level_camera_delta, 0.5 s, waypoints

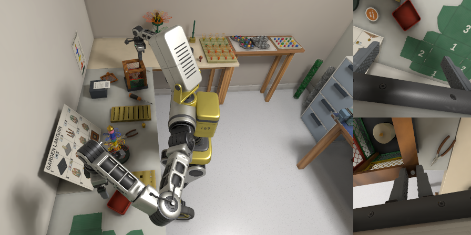R -225 938 1390, 0 100 0, -36 0 93, 16. L -233 785 347, 0 100 0, 29 0 -96, 110. Base. Camera 1925, 4 76 65, 100 -5 0

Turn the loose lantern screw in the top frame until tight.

R500500500500376500500 B500500500
